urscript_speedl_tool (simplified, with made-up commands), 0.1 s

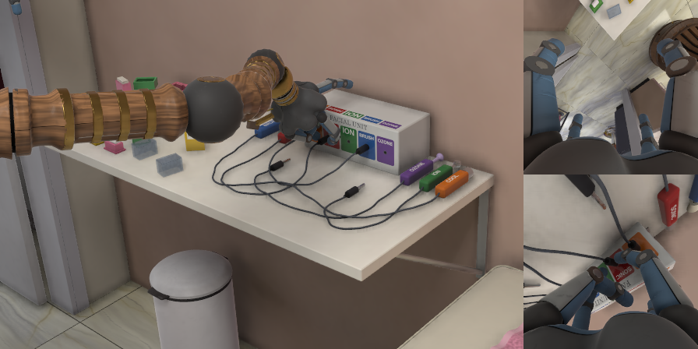R 79 840 1847, 42 79 45, 53 -62 58, 84, tips 0 35 122, 23 0 179, 0 139 161, -22 0 179. L -708 539 2121, 0 100 0, 72 0 -69, 195, tips 0 110 179, 110 0 179, 0 -110 179, -110 0 179. Base. Camera 1783, -3 45 89, 100 7 0

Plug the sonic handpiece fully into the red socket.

right: speedl(in_tool([0.004, -0.023, -0.006, 0.19, -0.01, 0.04]), a=5)
right: rq_move(145)
right: set_thumb([0.000, 0.000, 0.000])
right: set_index([0.000, 0.000, 0.000])
right: set_middle([0.000, 0.000, 0.000])
right: set_ring([0.000, 0.000, 0.000])
left: speedl(in_tool([0.000, 0.000, 0.000, 0.00, 0.00, 0.00]), a=5)
left: rq_move(0)
left: set_thumb([0.000, 0.000, 0.000])
left: set_index([0.000, 0.000, 0.000])
left: set_middle([0.000, 0.000, 0.000])
left: set_ring([0.000, 0.000, 0.000])
set_base([0.000, 0.000, 0.00])
